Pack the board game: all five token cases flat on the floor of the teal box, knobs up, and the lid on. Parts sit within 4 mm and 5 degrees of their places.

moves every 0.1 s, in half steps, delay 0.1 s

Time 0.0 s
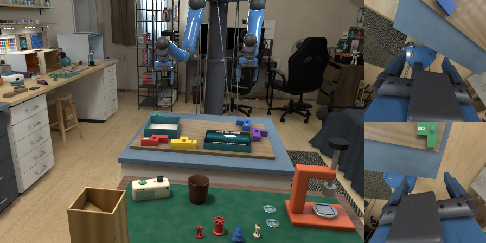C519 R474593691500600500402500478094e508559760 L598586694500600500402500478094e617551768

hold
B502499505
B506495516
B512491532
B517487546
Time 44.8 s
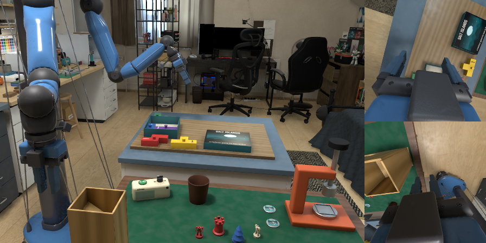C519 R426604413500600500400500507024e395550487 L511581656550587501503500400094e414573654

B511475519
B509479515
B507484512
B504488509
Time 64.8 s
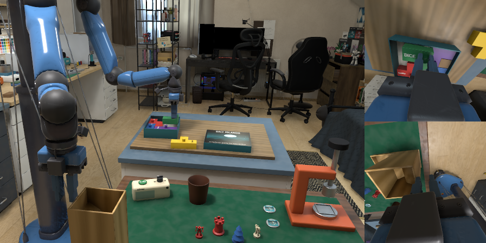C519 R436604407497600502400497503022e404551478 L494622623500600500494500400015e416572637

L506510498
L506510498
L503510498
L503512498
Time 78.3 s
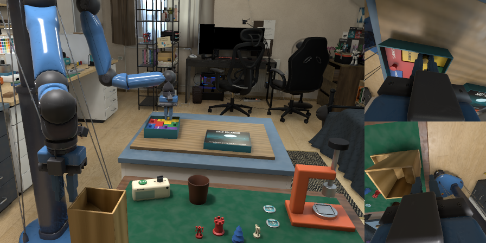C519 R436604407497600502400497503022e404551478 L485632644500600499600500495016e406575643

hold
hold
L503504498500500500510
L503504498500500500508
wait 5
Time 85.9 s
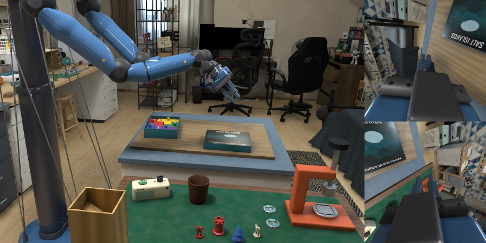C519 R561581559572569491568428490018e441553548 L570587613570571490430570510003e451556632

R500552500e497544499 L500554500e498544501
R498550501e498544501 L500548500e498544501
R497542499e500542500 L497542499e498542501
R497536499e500540500 L497536499e500540500
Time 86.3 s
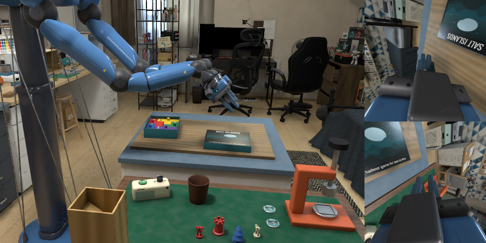C519 R561591559572569491568428490018e441560548 L570597613570571490430570510003e451563632

R500536500e500538500 L500536500e500540500
R500540500e500540500 L500538500e501540502
R500540500e500540500 L500540500e500540500
R500538500e500540500 L500540500e500540500
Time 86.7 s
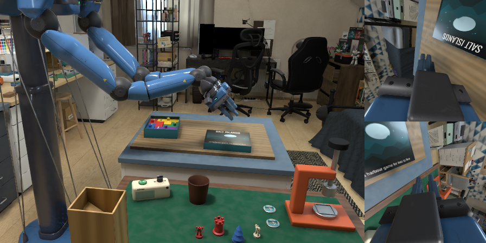C519 R561600559572569491568428490018e441569548 L570606613570571490430570510003e451572632

R500538500e500540500 L500540500e500540500
R500538500e500540500 L500538500e500540500
R500540500e500540500 L498538501e500542500
R500540500e500540500 L498538501e498542501
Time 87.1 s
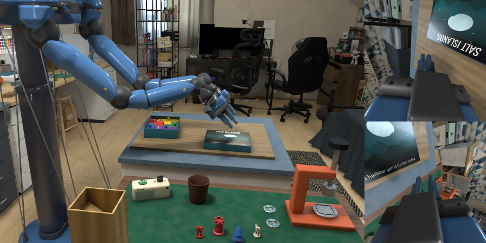C519 R561609559572569491568428490018e441578548 L570615613570571490430570510003e451581632

R498534501e500540500 L500536500e500540500
R498524501e500538500 L500524500e502538499
L499510498
R499500498
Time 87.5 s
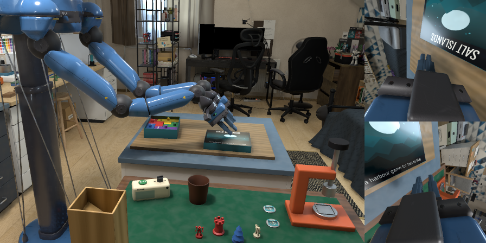C519 R561617559572569491568428490018e441588548 L570623613570571490430570510003e451590632

R499498498
hold
hold
R503522498499502503500 L500508500500502500500
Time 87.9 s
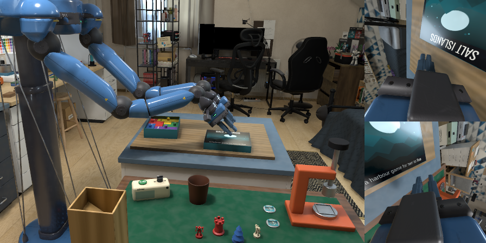C519 R561617559572569491568428490018e441587548 L570623613570571490430570510003e451590632

R507542493498502504500 L502518499
R507554493498502504500 L502530499
R505556497 L501540497
R500556500 L499548498
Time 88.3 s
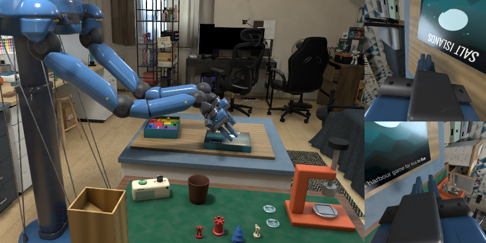C519 R562626558570571489570429490018e443586548 L571628613570571489430570511003e451590632

R499550503 L498550497
R499540506 L498540494
R498526508 L498526494
R500516510 L499514491
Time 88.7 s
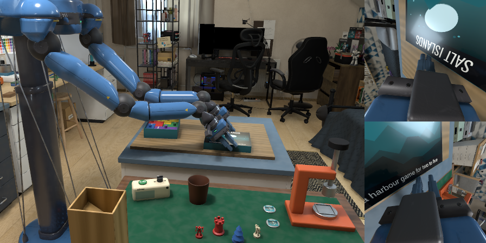C519 R563636559570571489570429490018e444585549 L570637612570571489430571511003e451590631

R502506511 L498508489
R502500511 L498502489
R500500510 L498500489
R501500512
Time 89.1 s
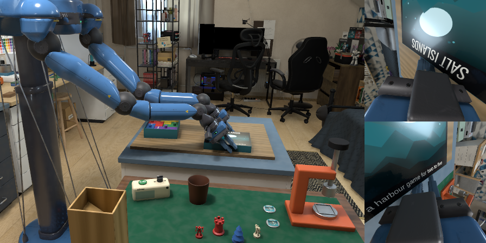C519 R563638560570571489570429490018e445583550 L570639611570571490430571511003e451590631

hold
hold
R500492510 L498492489
R500482510 L496484491
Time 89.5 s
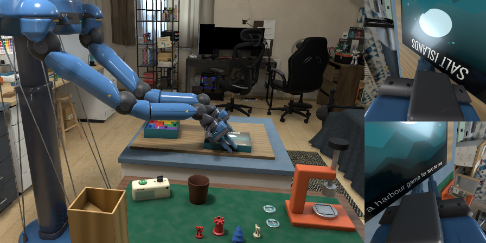C519 R563637560570571489570429490019e445583550 L570638610570571490430571511003e451590630

R500466510 L496468491
R500452510 L496454491
R501444509 L498446489
R501444509 L498446489
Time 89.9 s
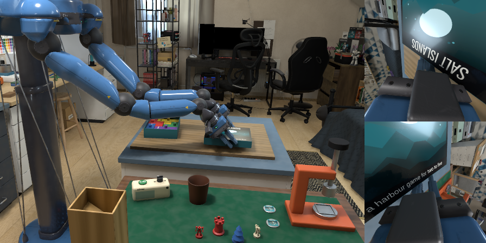C519 R563630560570571489570429490019e444584550 L570631611570571490430570511003e450590631

R501452509 L499454491
R500464510 L499466491
R500478510 L499480491
hold
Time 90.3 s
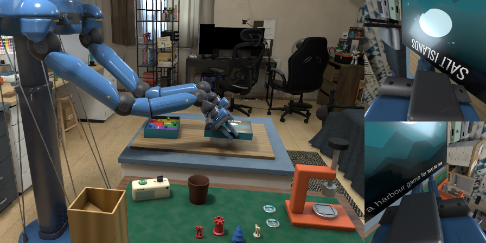C519 R563622560570571489570429490019e444584550 L570623611570571490430570511003e451590631

hold
R501496509
hold
B500499501
B499498504
B499497506
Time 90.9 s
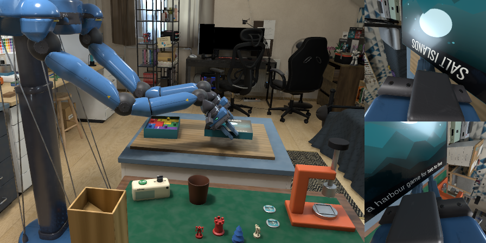C519 R563622561570571490570429491019e444584550 L570623611570571490430570511003e451590631

B498496509
B498495511
B497494513
B497493514
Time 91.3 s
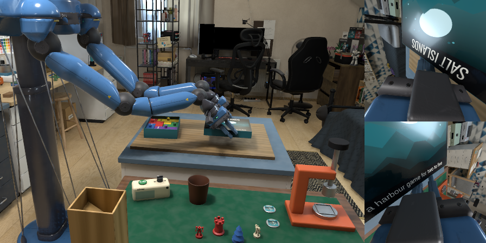C519 R563622566570571492571429493019e444584550 L568623616570571492430570508003e448590631

B497493516
B497492516
B497492516
B497492516
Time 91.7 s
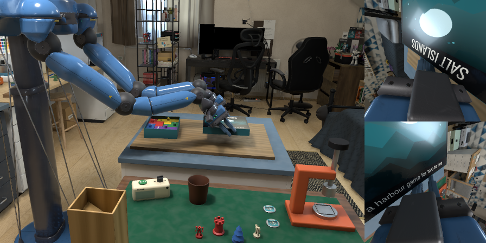C519 R562622571570571495571429496019e444584551 L565623622570571495429570505003e445590632

L498498489 B497493516
B497493515
B498494513
B498495511
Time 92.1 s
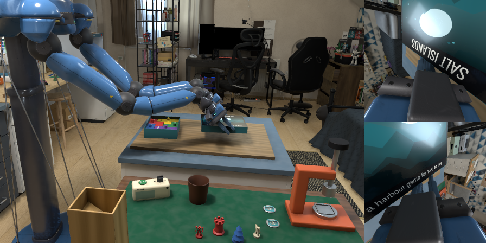C519 R561622578571571498571429500019e444584552 L562623629571571499429571502003e441590633

B498496509
B499497507
B499498504
hold
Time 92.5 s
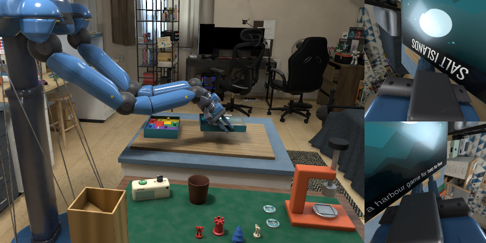C519 R561622581571571500571429501019e445584552 L560623632570571500429570500003e439590633

B500499502
B500498504
B499497507
B498496509
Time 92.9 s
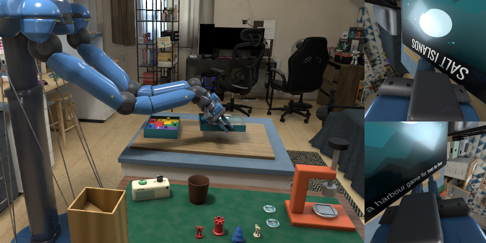C519 R560622583571571501571430502019e445584553 L559623634570571501429570499003e438590634

B497495511
B497494513
B497493515
B497492516
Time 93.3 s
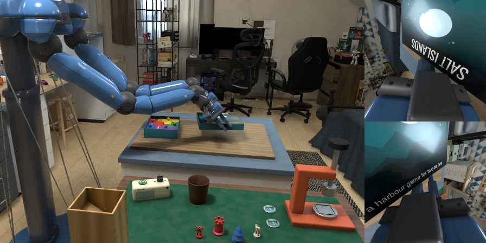C519 R559622588571571503571429505019e445584554 L556623639570571504429571497003e435590634

B497492516
B497492516
B497493516
B497493516
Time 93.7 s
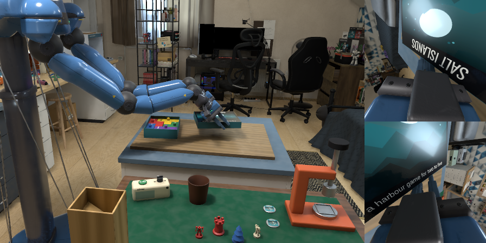C519 R557622595570571507570429508019e445584554 L552623645570571508429570493003e431590634

B497493514
B498494513
B498495511
B498496509
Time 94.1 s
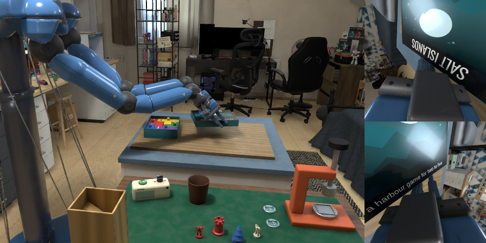C519 R556622600570571510570429511019e445584555 L548623650570571510430571491003e429590635

B499497506
B500498503
B500499502
B499499502
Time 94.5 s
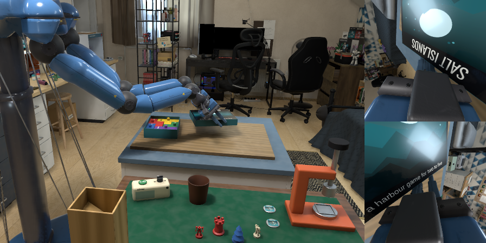C519 R555622602570571511570429512019e445584555 L547623652570571511430570489003e427590635

B499498504
B498497507
B498496510
B498494511
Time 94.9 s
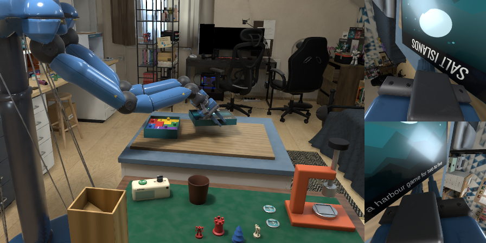C519 R554622604569571512570429513019e445584556 L545623654569571513430570488003e425590635

B498493513
B497493515
B497493516
B497492516
